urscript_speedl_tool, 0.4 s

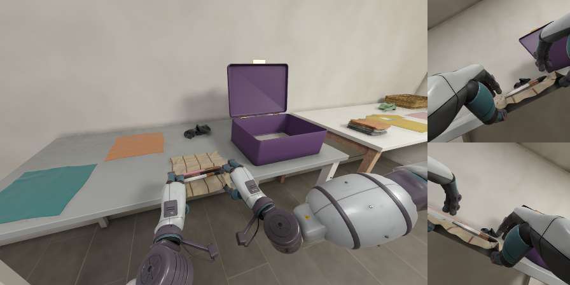R 48 398 451, -37 56 74, -17 -82 55, 45, tips 22 25 153, 30 91 154, 6 91 155. L -116 401 396, -11 56 82, 17 82 -54, 44, tips 21 -26 153, 30 -90 155, 6 -91 155. Base. Head -16 28. Camera 1215, 0 47 88, 100 0 0

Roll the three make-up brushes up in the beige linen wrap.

speedl(in_tool([0.001, 0.005, -0.013, 0.00, 0.00, 0.00]), a=5) # right
rq_move(184) # right
set_thumb([0.000, 0.008, 0.000]) # right
set_index([0.000, -0.011, 0.000]) # right
set_middle([0.000, -0.011, 0.000]) # right
speedl(in_tool([0.003, -0.008, -0.017, 0.00, 0.00, 0.00]), a=5) # left
rq_move(202) # left
set_thumb([0.004, -0.036, -0.006]) # left
set_index([0.000, 0.028, -0.006]) # left
set_middle([0.000, 0.013, -0.002]) # left
set_base([0.000, 0.000, 0.000])
set_head([0.00, 0.00])
